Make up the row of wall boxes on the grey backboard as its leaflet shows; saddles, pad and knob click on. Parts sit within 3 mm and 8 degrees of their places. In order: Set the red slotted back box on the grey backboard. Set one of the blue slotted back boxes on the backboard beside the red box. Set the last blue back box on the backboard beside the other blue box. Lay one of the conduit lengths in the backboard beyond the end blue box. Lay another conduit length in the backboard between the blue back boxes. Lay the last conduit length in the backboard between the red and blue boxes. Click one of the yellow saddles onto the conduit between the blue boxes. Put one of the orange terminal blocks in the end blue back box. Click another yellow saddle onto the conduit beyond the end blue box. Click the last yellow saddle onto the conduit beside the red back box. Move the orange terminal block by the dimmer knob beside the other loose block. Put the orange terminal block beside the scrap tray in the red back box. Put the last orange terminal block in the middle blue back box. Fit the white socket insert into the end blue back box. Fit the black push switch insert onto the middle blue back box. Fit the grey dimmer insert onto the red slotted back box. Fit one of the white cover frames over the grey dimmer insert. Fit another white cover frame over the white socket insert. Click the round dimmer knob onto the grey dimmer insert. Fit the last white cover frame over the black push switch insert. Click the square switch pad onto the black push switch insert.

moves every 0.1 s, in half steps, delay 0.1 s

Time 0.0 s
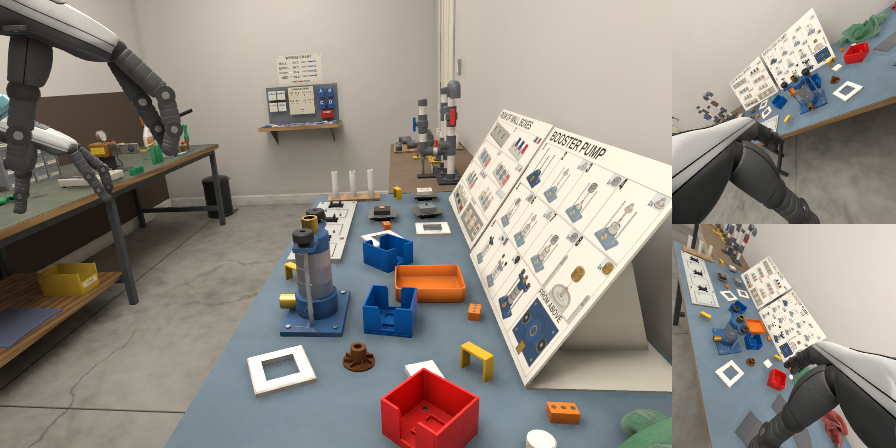C518 R447510345500600500592500540096t515488623i521606624m504606625e426486265 L390537416500600500408500460096t515512623i521394624m504394625e322544411

hold
R500504500e500510503 L500504500
R500516500e501532506 L500516500e501516498
R502532501e502556510 L500532500e504532495
R502546501e503570512 L502544501e502544494
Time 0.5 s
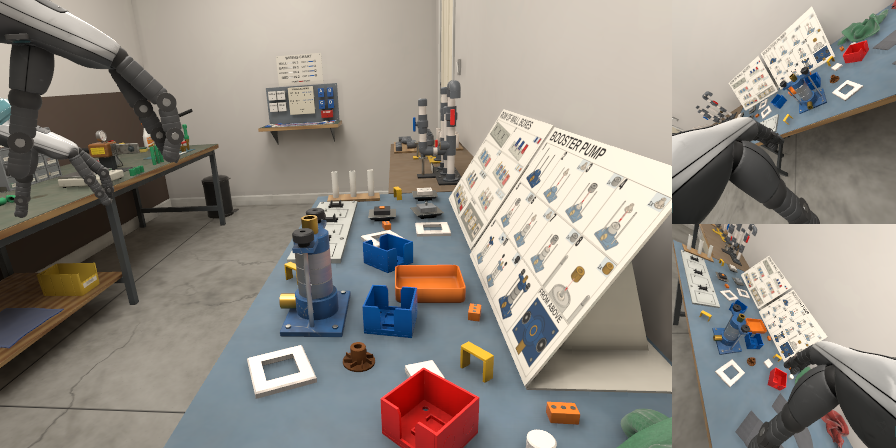C518 R447513345500600500592500540096t515488623i521606624m504606625e426492266 L390541416500600500408500460096t515512623i521394624m504394625e321547411

R502556501e502576510 L504558501499500502500e497548495
R500556500e501572508 L504564501497500503500e493548497
R500548500e504564508 L502560501499500504500e496546499
R500542500499500502500e505556509 L502552501e502544501
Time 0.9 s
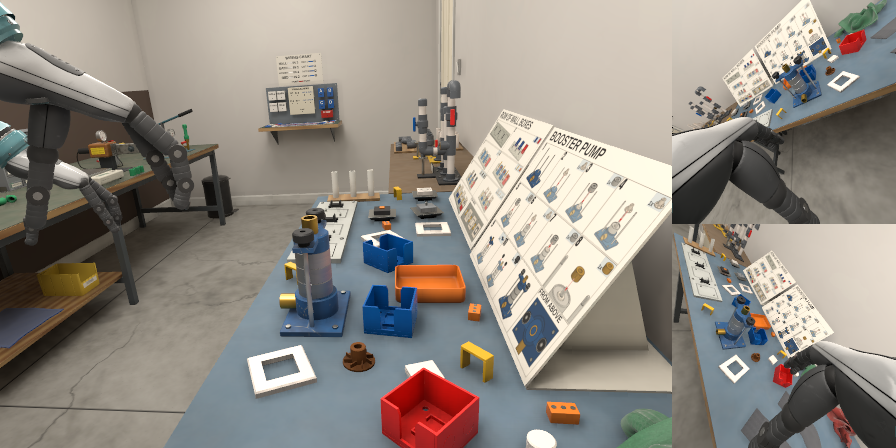C518 R447525345500600500592500540096t515488623i521606624m504606625e427507268 L390553417498600499408498460096t515512623i521394624m504394625e320557410

R500542500e507556508 L503552500499500504500e502544501
R500542500e507556508 L503552500e503542503
R500540500e507556508 L503550503497500503500e504544501
R500540500e507558511 L503550503497500503500e504544501
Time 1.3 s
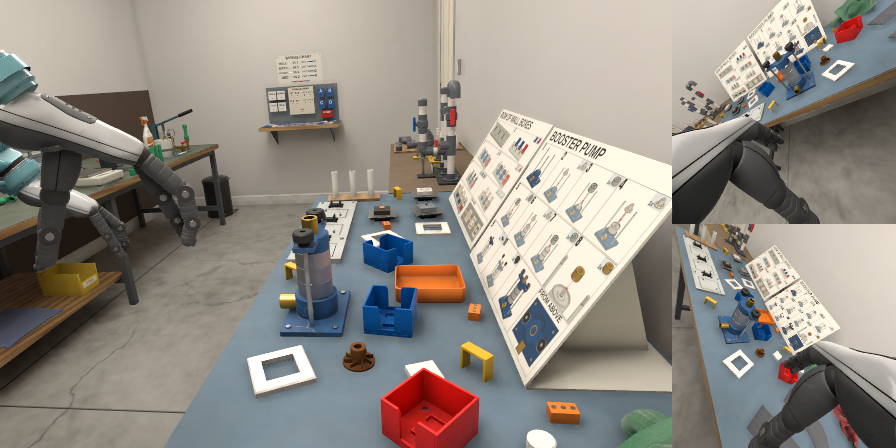C518 R447534345499600500592501540096t515488623i521606624m504606625e428519270 L391564417495600498408495460096t515512623i521394624m504394625e321567410

R500540500e507558511 L504552501e504544501
R500532500501500498500e509556515 L503544500500500503500e510544503
R498520499e509546518 L500528500e516536503
R498506499e504526514 L500510500499500502500e512516502
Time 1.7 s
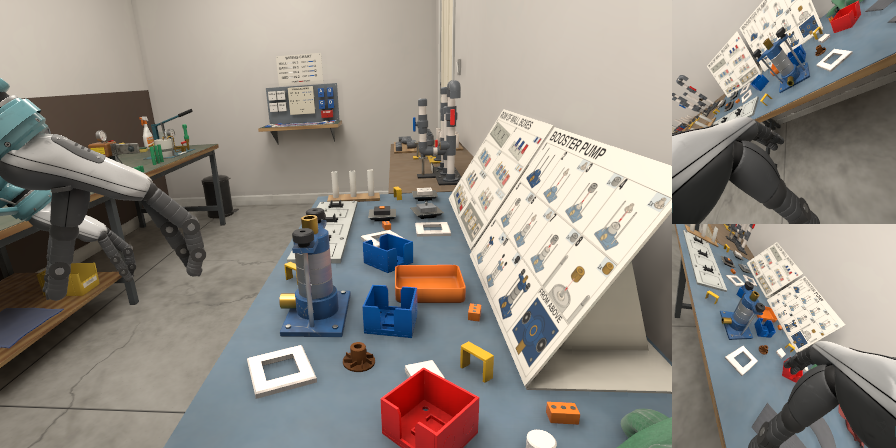C518 R447540345500600500592500540096t515488623i521606624m504606625e430530272 L391573417494600498409493460096t515512623i521394624m504394625e323576411

hold
hold
R500502500
hold
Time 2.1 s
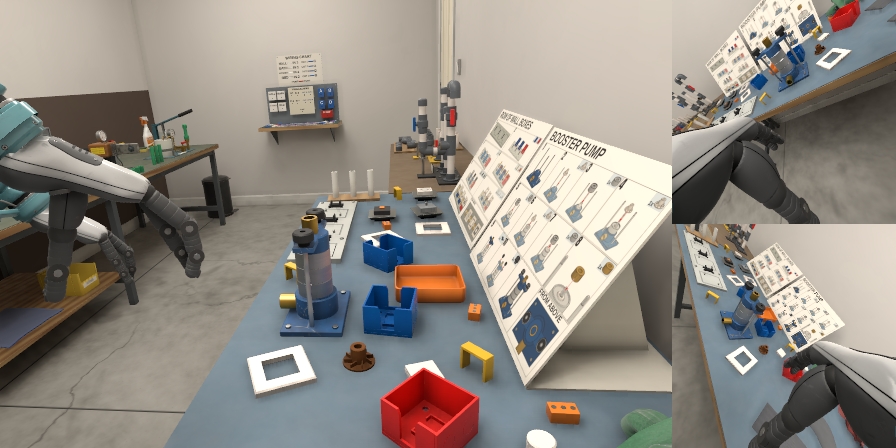C518 R447540344500600500592500540096t515488623i521606624m504606625e430531273 L391573417493600497409493460096t515512623i521394624m504394625e323576411

hold
L497504503
L494510513500498503500
L486520527501496506500e479500519
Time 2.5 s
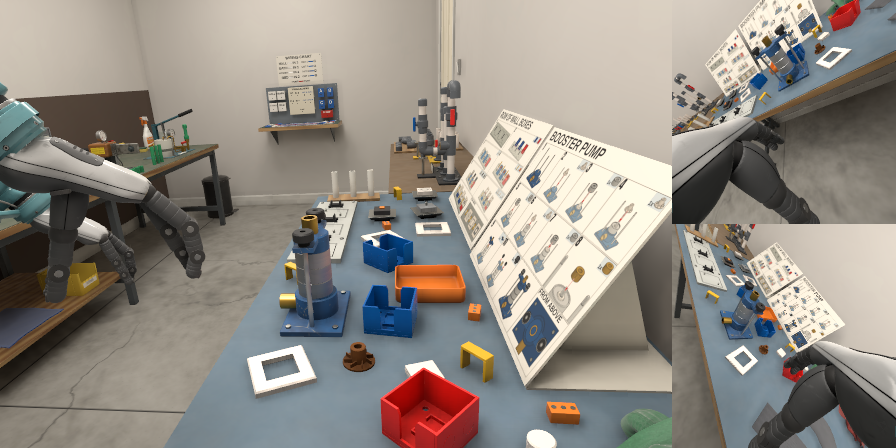C518 R447540344500600500592500540096t515488623i521606624m504606625e430531273 L391574418493600497409492460096t515512623i521394624m504394625e322576411

L476530545500494510500e465498534
L464536564500490513500e452494544
L455540579500488513500e442488553
L443540593502486514500e430482562
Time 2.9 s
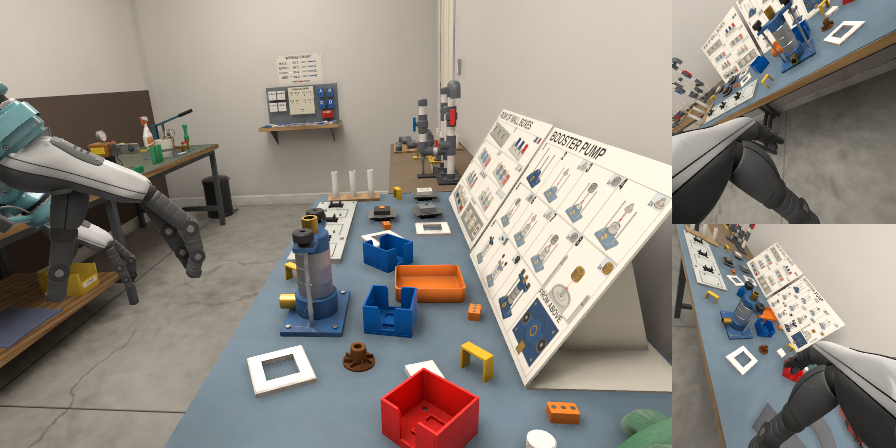C518 R447540344500600500592500540096t515488623i521606624m504606625e430531273 L383581430485599496412485454096t515512623i521394624m504394625e313575420

L432532607502482514500e424472570
L424520616502480514500e420458577
L422504622503480512500e419446581
L424484626504480508500e421432583
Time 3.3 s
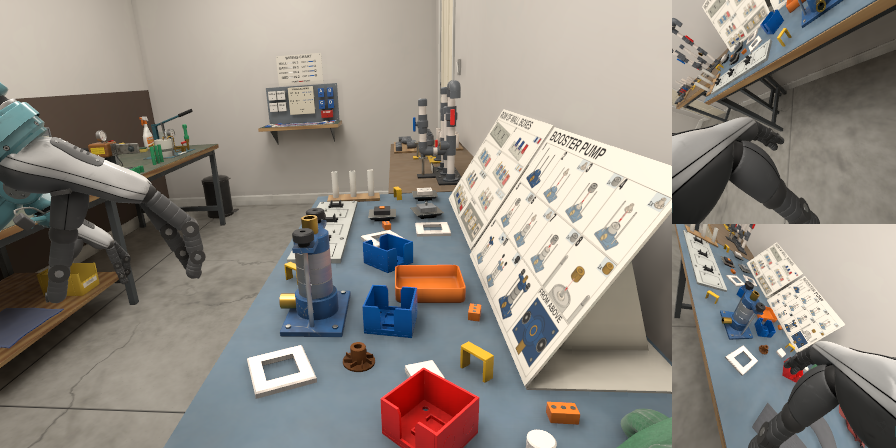C518 R447540344500600500592500540096t515488623i521606624m504606625e430531273 L370586451476597495420477444096t515512623i521394624m504394625e301569431

L430460626505482504500e426420582
L442436620507484501500e436408580
L456416609508486496500e447398575
L476400594508488491500e459392570
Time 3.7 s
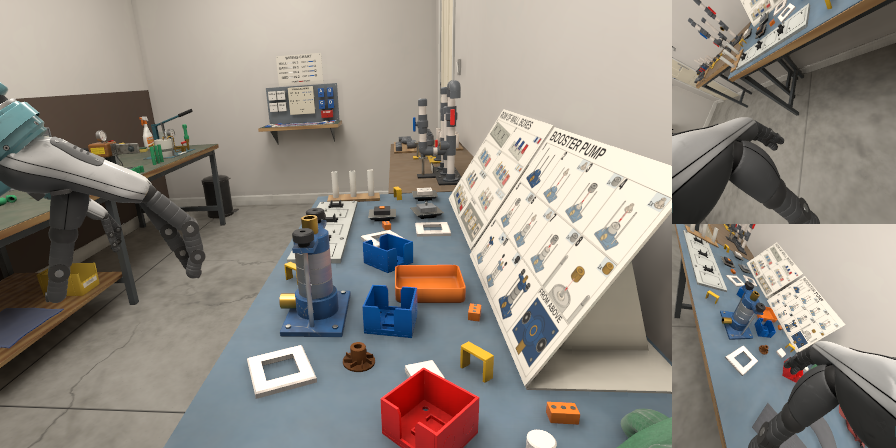C518 R447540345500600500592500540096t515488623i521606624m504606625e430531273 L355573479476597495429479433096t515512623i521394624m504394625e283547452

L495388576507494488500e474392564
L515382555507498485500e488394557
L531382535505502484500e500398548
L540388517504506485500e510404542
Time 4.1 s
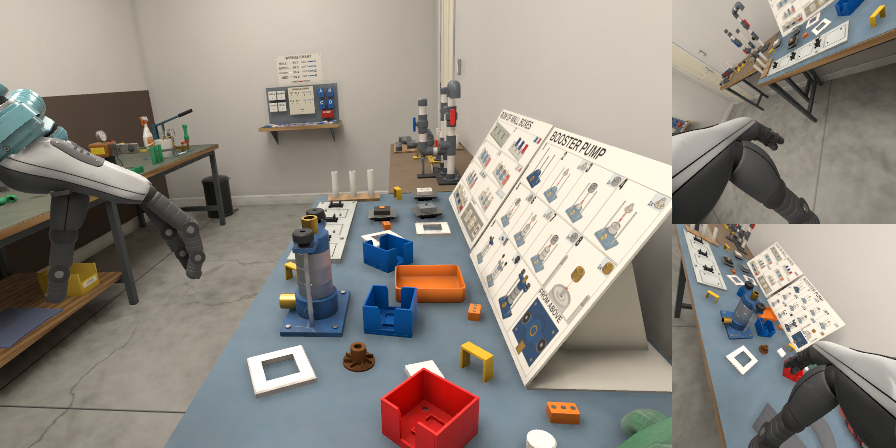C518 R447540344500600500592500540096t515488623i521606624m504606625e430531273 L357552491485599499429489430096t515512623i521394624m504394625e280530462

L546396504503508484500e515414533
L547412492501510486500e518430525
L544426484500510487500e523446519
L537444483498508490500e522458515
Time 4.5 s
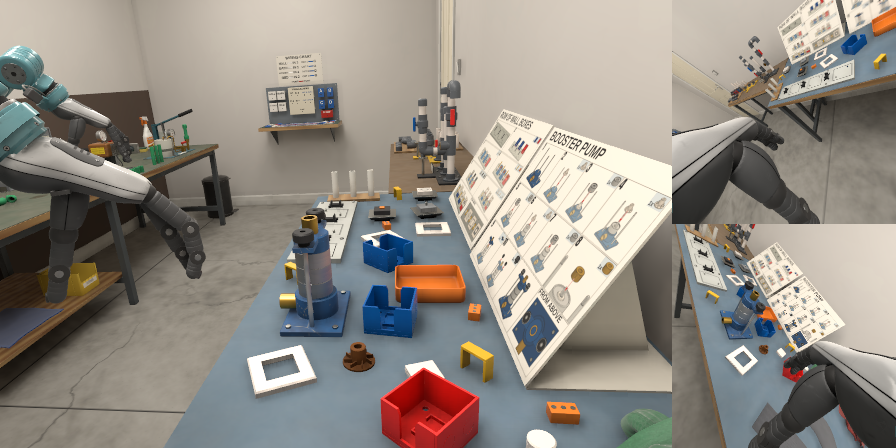C518 R447540344500600500592500540096t515488623i521606624m504606625e430531273 L368530491496600501424498435096t515512623i521394624m504394625e284510470

L526460487498506493500
L513480493
L505492497
hold
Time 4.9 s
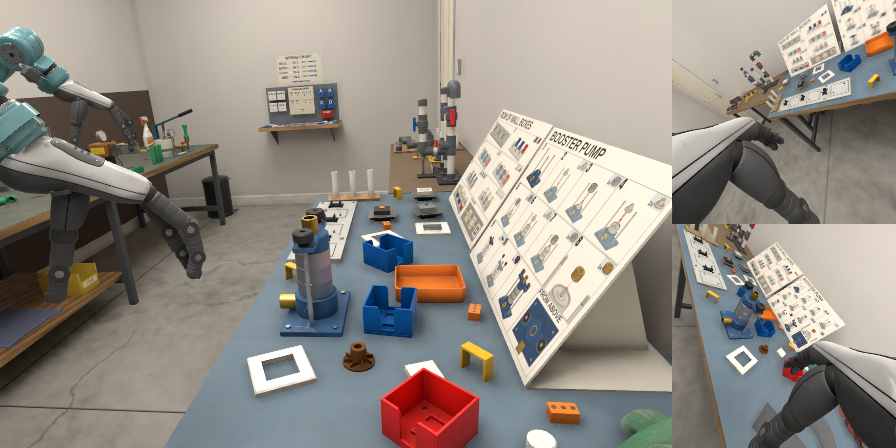C518 R447540344500600500592500540096t515488623i521606624m504606625e430531273 L372524489499600500422500438096t515512623i521394624m504394625e286505472

hold
hold
B502501501
B509503502
B518507504
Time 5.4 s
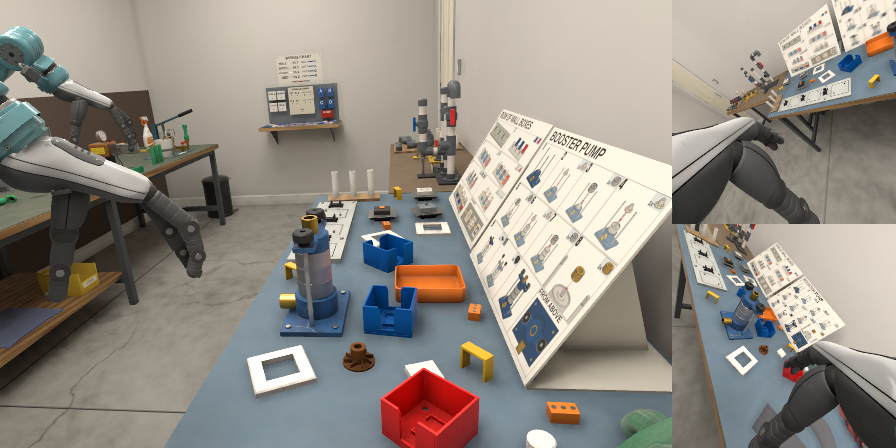C518 R447540346500600500592500540096t515488623i521606624m504606625e431531275 L372524490500600500422500437096t515512623i521394624m504394625e287505473

B528510506
B536513508
B543516510
B549519511
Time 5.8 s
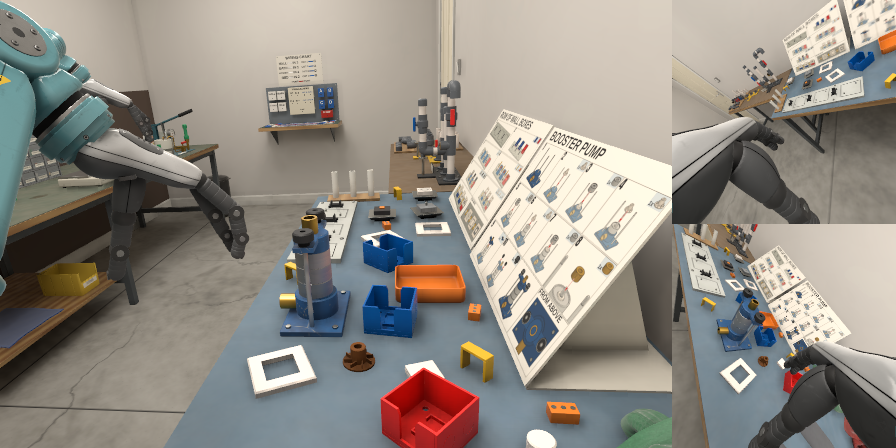C518 R459540360500600500591500542096t515488623i521606624m504606625e444531288 L380524502500600500424500435096t515512623i521394624m504394625e295506483

B554521513
B558522514
B561523514
B562524514
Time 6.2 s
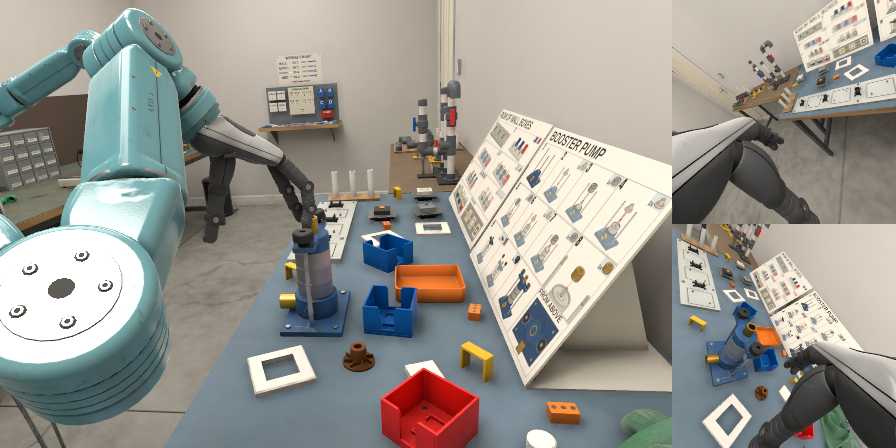C518 R478540385500600500589500546096t515488623i521606624m504606625e466531313 L393524524500600500426500432096t515512623i521394624m504394625e309506501

B563525515
L499500502 B562524515
B560523514
B556521513
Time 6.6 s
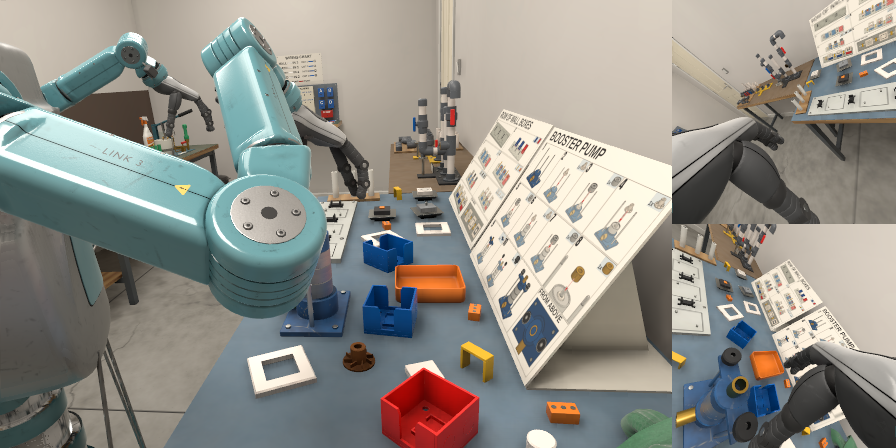C518 R496540413500600500587500550096t515488623i521606624m504606625e487531340 L405524548499600500430499429096t515512623i521394624m504394625e322506521

B551519512
B545517510
B539515509
B531512507
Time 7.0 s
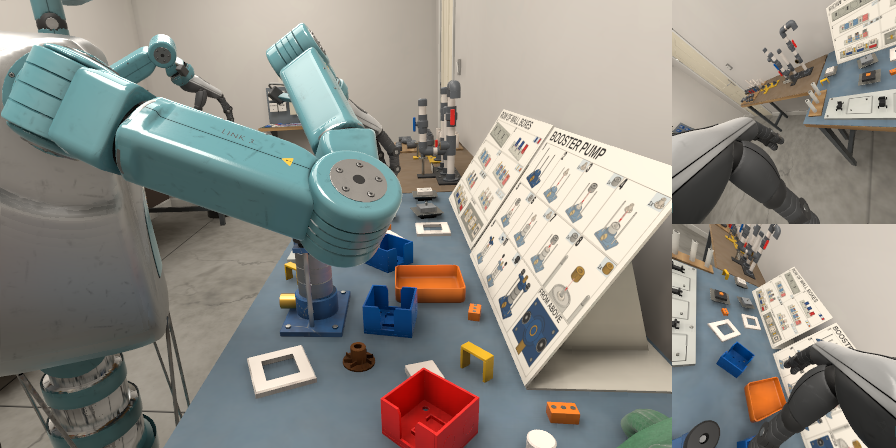C518 R510540434500600500585500553096t515488623i521606624m504606625e503531361 L414524566499600500432499427096t515512623i521394624m504394625e332505537

B523509505
B514505503
L500498497501500498500 B505502502
hold
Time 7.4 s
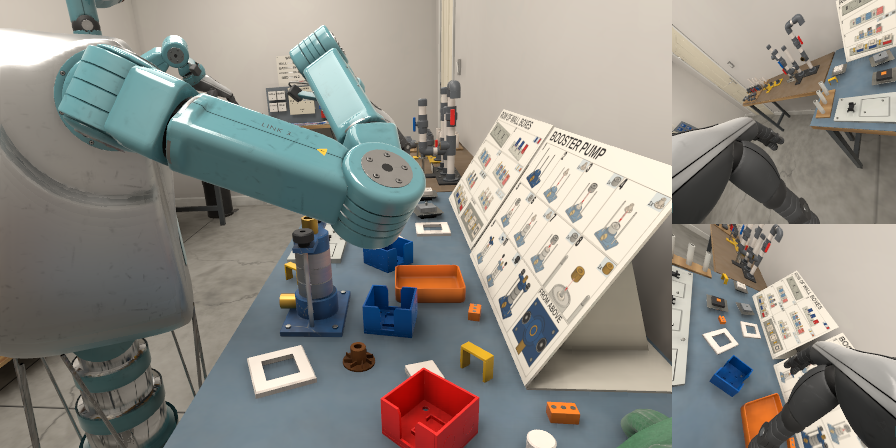C518 R514540442500600500584500554096t515488623i521606624m504606625e508531368 L417524573500600500433500426096t515512623i521394624m504394625e335506542

L497498497
hold
hold
hold
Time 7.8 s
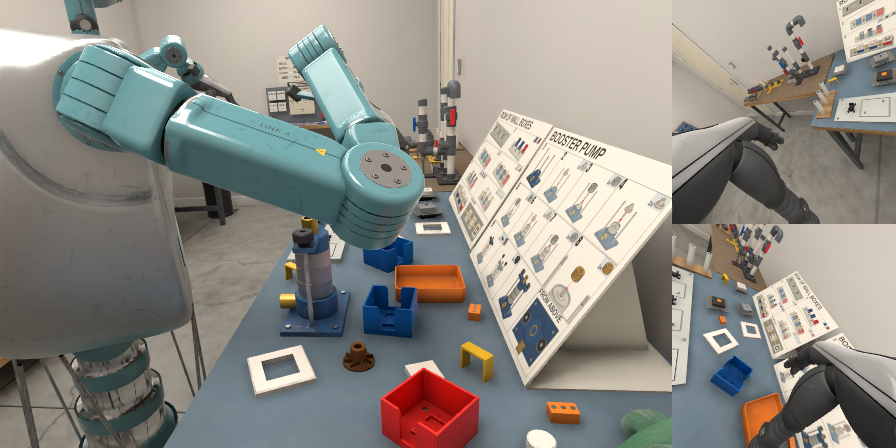C518 R513540441500600500584500554096t515488623i521606624m504606625e508531368 L416524572500600500433500426096t515512623i521394624m504394625e334506541

hold
R506504487500492500500t500505501i500495501m500495500e499490469
R511508470500484500500e499478435
R519512451500476500500m500495500e487480408
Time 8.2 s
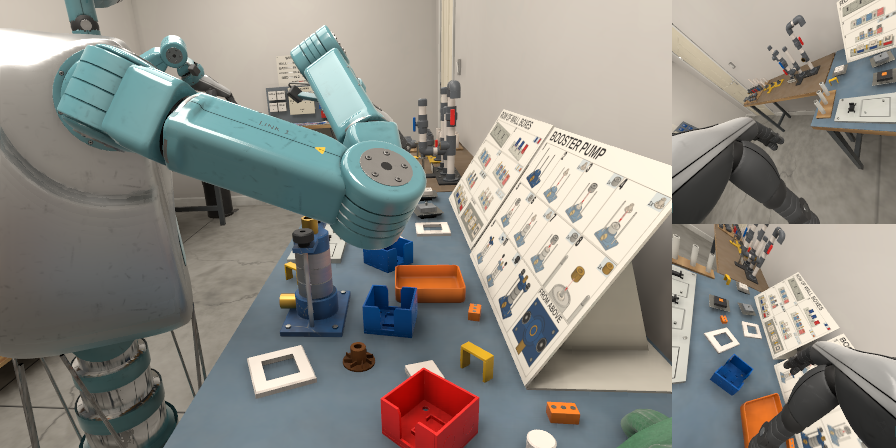C518 R515541438500600500581500558095t515492624i521601625m504603625e508529362 L416524572500600500433500426096t515512623i521394624m504394625e334506542

R523516439500470500500e473484393
R527518432500466500500e462480385
R529520426500462500500e453466383
R529520423502462501500
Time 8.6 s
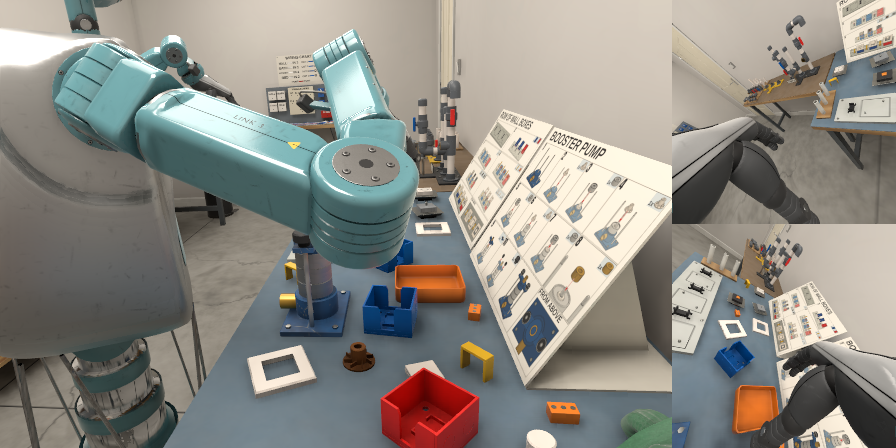C518 R520545424500600500565500576092t515493624i521601625m504601625e500524339 L416524572500600500433500426096t515512623i521394624m504394625e334506542

R529520423502462501500
R527520424500462500500
R527520424500460500500
R526520423500460500500
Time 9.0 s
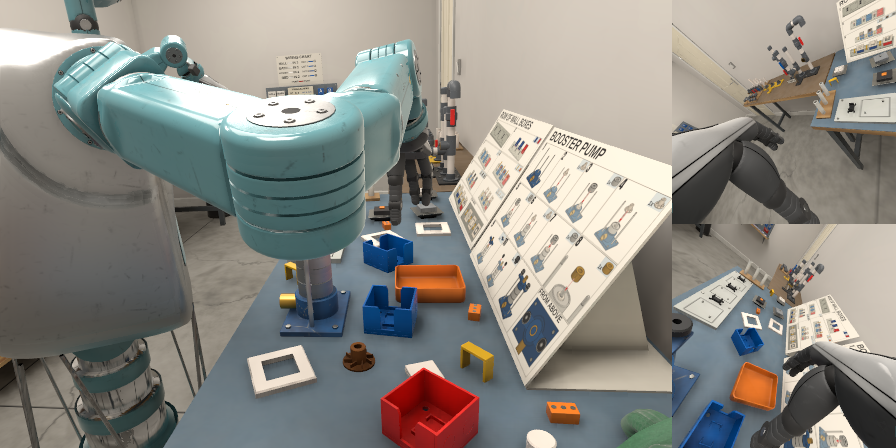C518 R526549408499600500541500591092t515493624i521601625m504601625e489510320 L416524572500600500433500426096t515512623i521394624m504394625e334506542

R520520421500460500500
R511520422500462500500
R505520420500462500500
R498520419500460500500
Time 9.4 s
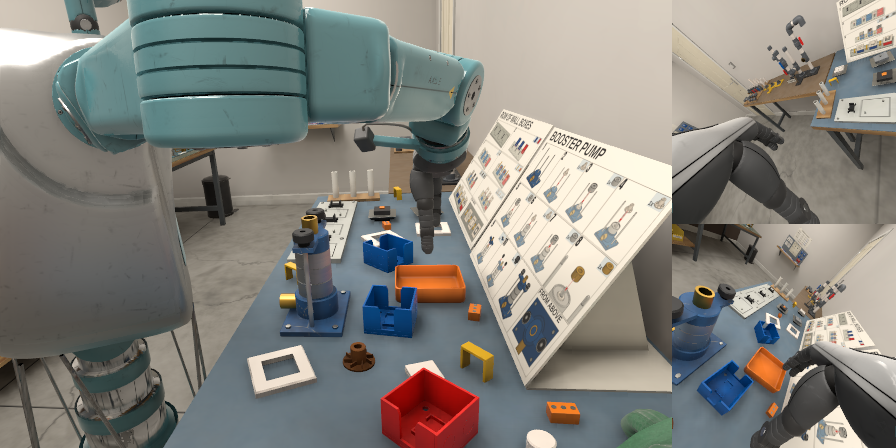C518 R529553394499600500518500598092t515493624i521601625m504601625e484497315 L416524572500600500433500426096t515512623i521394624m504394625e334506542

R493520420501460498500
R486520422500460500500
R481520421500460500500
R480520422500460500500
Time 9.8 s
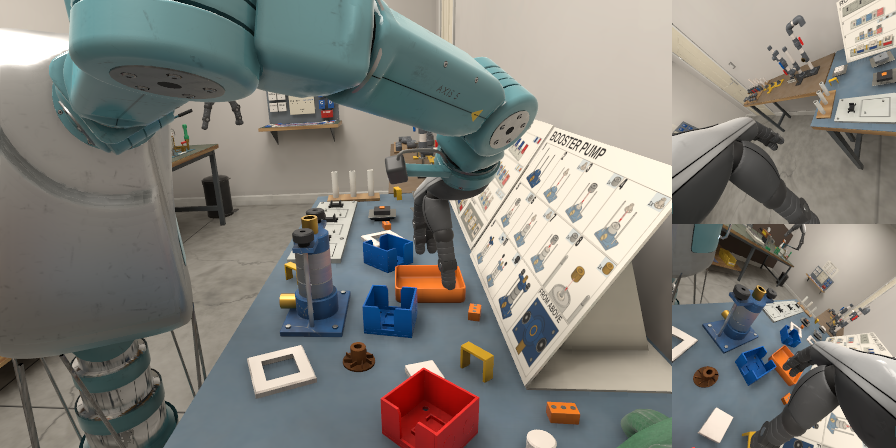C518 R526558375500600500486500599092t515493624i521601625m504601625e478487313 L416524572500600500433500426096t515512623i521394624m504394625e334506542

R480520422500460500500
R479520421498460499500
R479522421497460500500
R482526427499462502500
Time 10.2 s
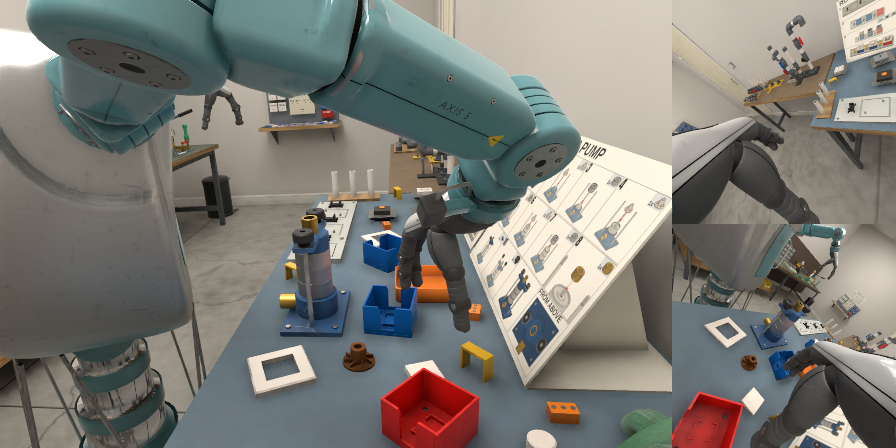C518 R522562358500600500458500591092t515493624i521601625m504601625e476486312 L416524572500600500433500426096t515512623i521394624m504394625e334506542

R484534433500464500500
R489540453498468499500
R491544472497474500500
R497538488499480502500
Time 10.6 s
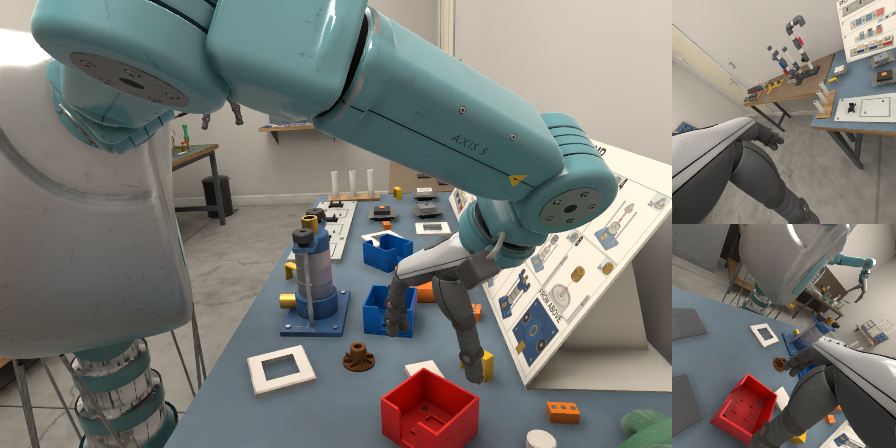C518 R519570348500600500439500579092t515493624i521601625m504601625e478490312 L416524572500600500433500426096t515512623i521394624m504394625e334506542

R499530494500486500500
R501520498
R500514500
hold
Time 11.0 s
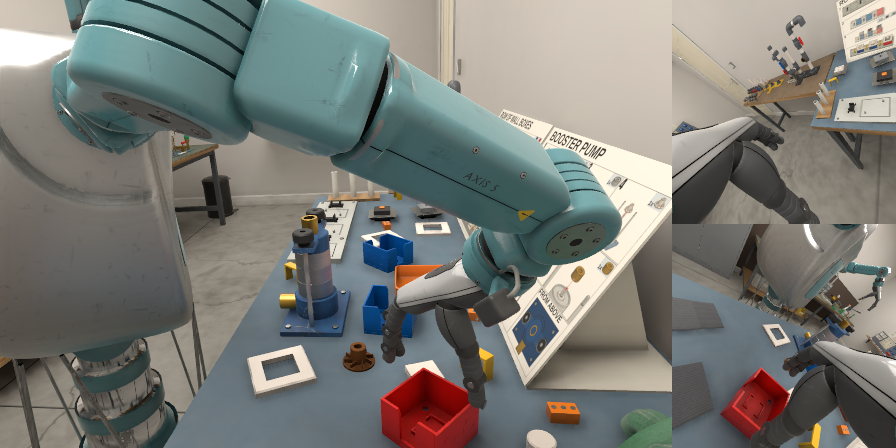C518 R519575347500600501434500575092t515493624i521601625m504601625e480494313 L416524572500600500433500426096t515512623i521394624m504394625e334506542

hold
hold
R499514502
R499528502
R499536502
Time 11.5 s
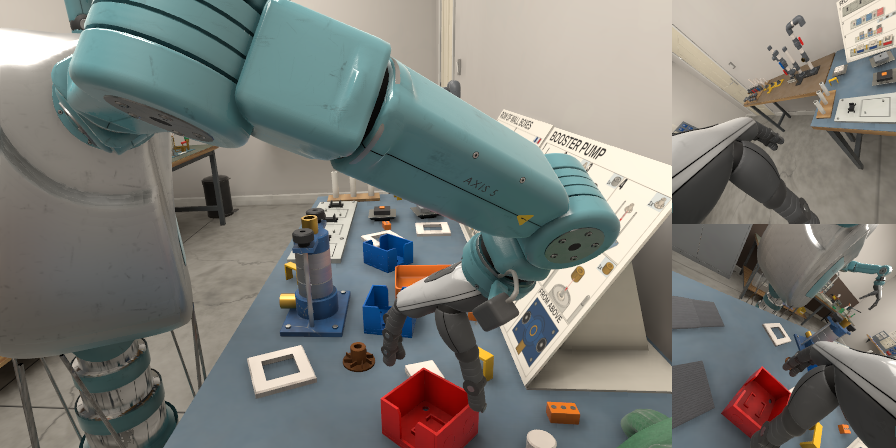C518 R519577347500600500434500575092t515493624i521601625m504601625e481495313 L416524572500600500433500426096t515512623i521394624m504394625e334506542

R500534500
R500528500498500499500
R500522500t500504500i500497500m500497500
R500514500t500506500i500495500m500495500
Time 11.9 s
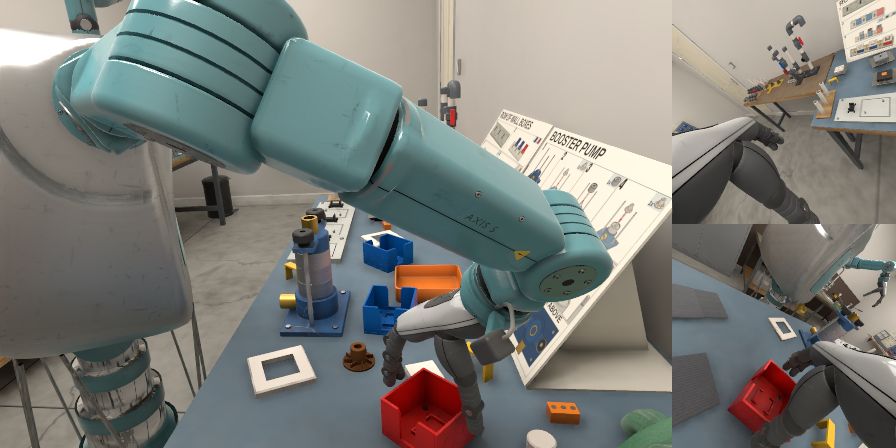C518 R519583347500600500434500575092t515493624i521600625m504601625e482498314 L416524572500600500433500426096t515512623i521394624m504394625e334506542

R500510500t500506500i500495500m500495500
Rt500506500i500495500m500495500
Rt500506500i500495500m500495500
Rt500506500i500495500m500495500
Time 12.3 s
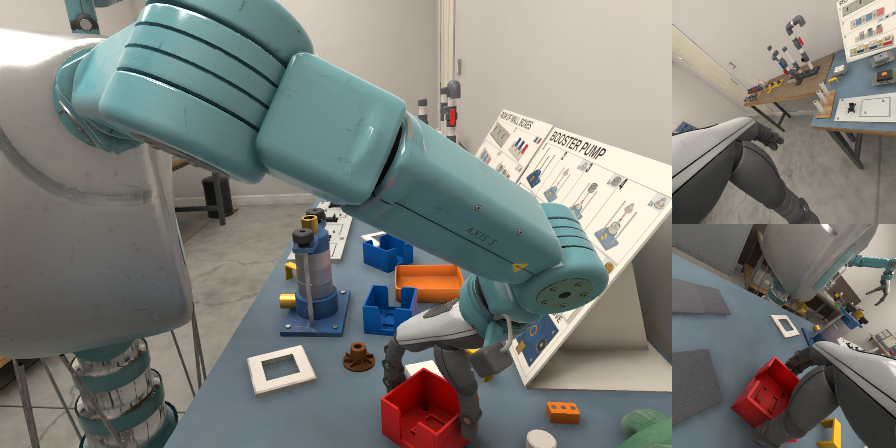C518 R519585347500600500434500575078t515501624i521594625m504594625e482499314 L416524572500600500433500426096t515512623i521394624m504394625e334506542

Rt500506500i500495500m500495500
Rt500501500i500499500m500495500
Rt500505500i500497500m500499500
Rt500513501i500493501m500497500
Rt501521499i500488500m500495499
Rt501522499i500486500m500493499
R500492500500502500500
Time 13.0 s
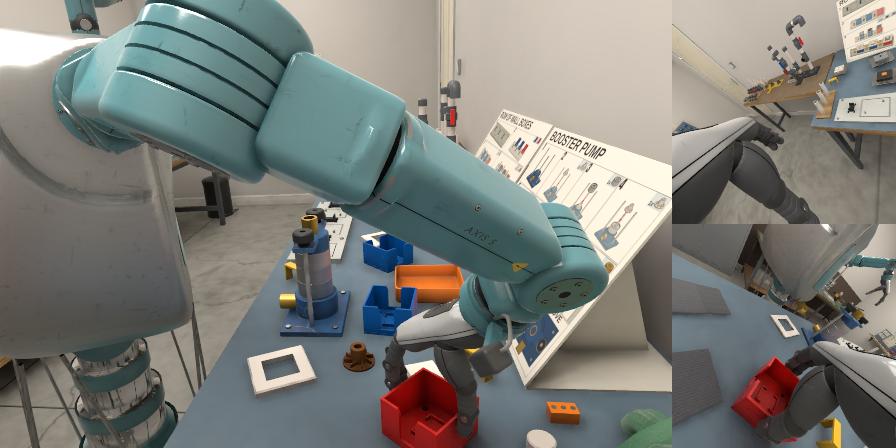C518 R519585347500600500434500575069t515506624i521590625m504591625e482499314 L416524572500600500433500426096t515512623i521394624m504394625e334506542

R500476500500506500500
R501458508500514500500
R503446518500522500500
R507444536500528500500
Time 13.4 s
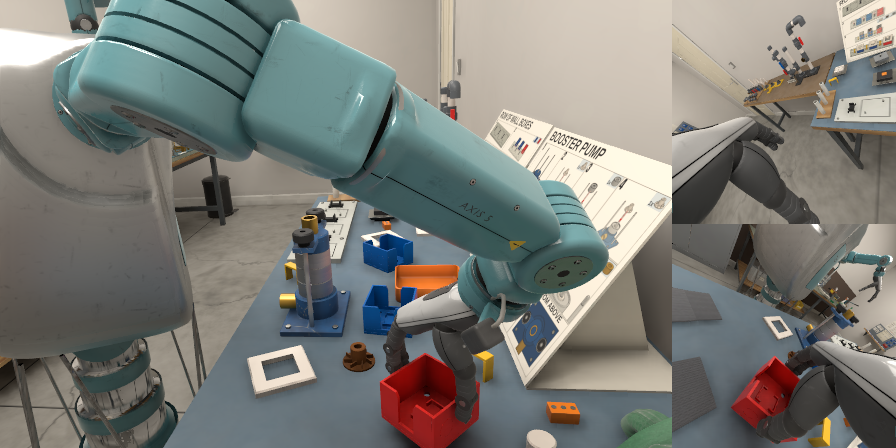C518 R520577349501600499441501581069t515506625i521590625m504591625e480493313 L416524572500600500433500426096t515512623i521394624m504394625e334506542

R511452557502534501500
R514460575502538501500
R516464582500540500500
R515468584500540500500
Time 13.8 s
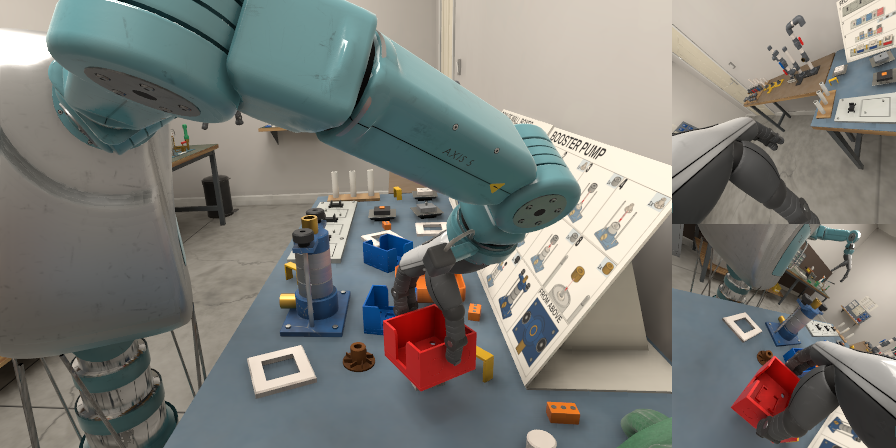C518 R522568363500600499465501594069t515506625i521590625m504591625e478490312 L416524572500600500433500426096t515512623i521394624m504394625e334506542

R511472586502540501500
R505478589502538501500
R500480590500538500500
R494484590500540500500
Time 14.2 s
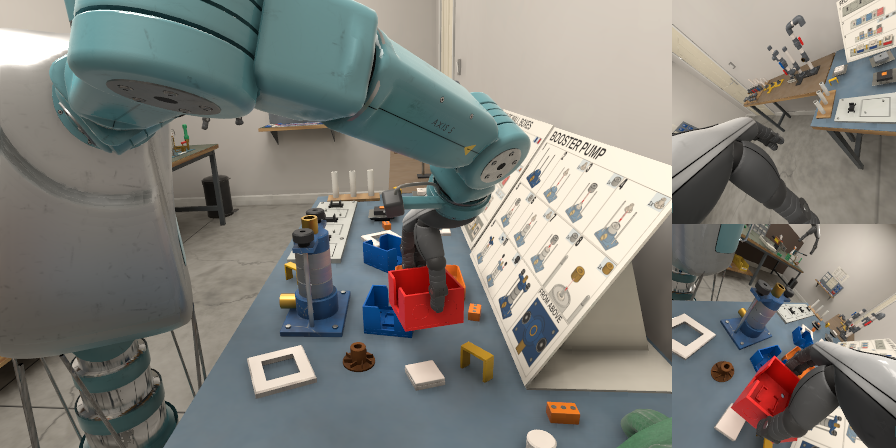C518 R524563381500600499492501600069t515506625i521590625m504591625e480491313 L416524572500600500433500426096t515512623i521394624m504394625e334506542

R489490591501540498500
R483494589503540500500
R478498588502540501500
R477500589502540501500
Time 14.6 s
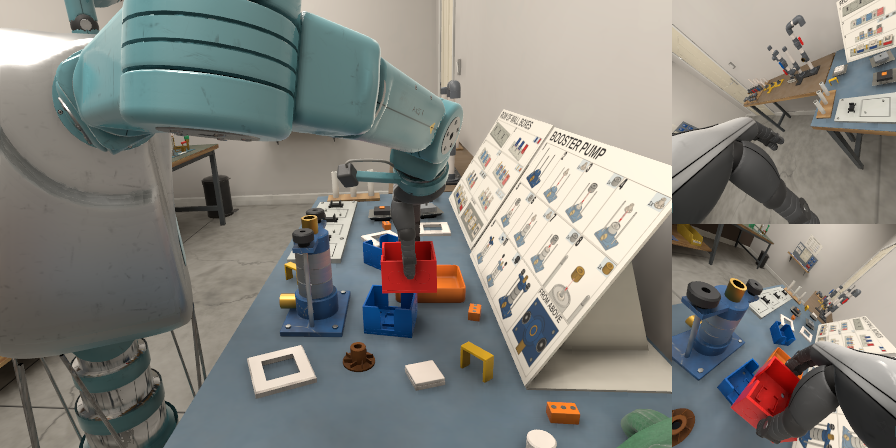C518 R521562398500600499517501599069t515506625i521590625m504591625e483495314 L416524572500600500433500426096t515512623i521394624m504394625e334506542

R477500589500540500500
R478498588500542500500
R480498589501542498500
R480500589501542498500
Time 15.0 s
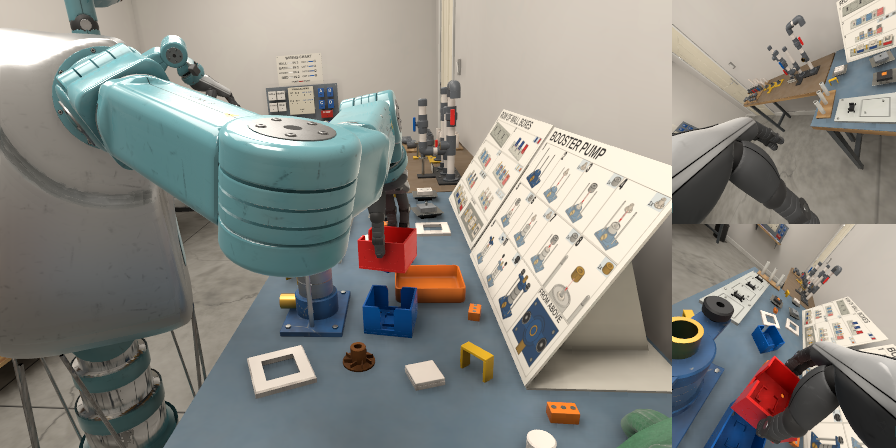C518 R515562419499600499547501588069t515506625i521590625m504591625e492523327 L416524572500600500433500426096t515512623i521394624m504394625e334506542

R478500588501540498500
R477498589500540500500
R475498588500540500500
R474500590500540500500
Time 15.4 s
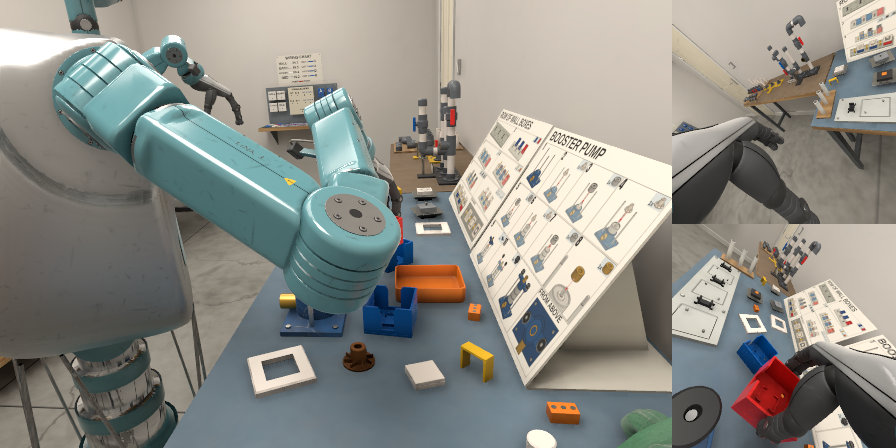C518 R511562438499600500571501570069t515506625i521590625m504591625e499540352 L416524572500600500433500426096t515512623i521394624m504394625e334506542

R471502587500538500500
R468504585498538499500
R462506582498538499500
R455508582500538500500e494494619
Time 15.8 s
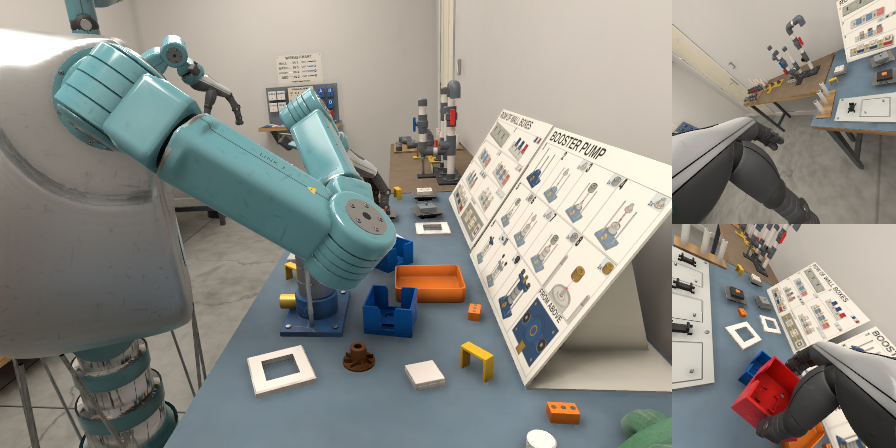C518 R504563455499600499588501547069t515506625i521590625m504591625e499547381 L416524572500600500433500426096t515512623i521394624m504394625e334506542

R449510580502538501500e524438604
R447512575500540500500e538396603
R448514568500540500500e520392606
R446518564500540500500e493414605
